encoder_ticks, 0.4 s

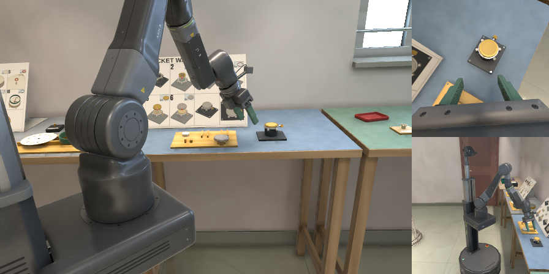R joints -24 42 104 -64 20 -90, 598 133 81, 48 -12 -87, -15 -99 5, 68. Torso joints 459. Base. Camera -140 -561 403, 58 73 -36, 77 -63 -4
1777,2527,3237,1319,2271,1027,68,459,0,0,2048

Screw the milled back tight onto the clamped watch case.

1727,2513,3155,1834,2405,518,68,459,0,0,2048
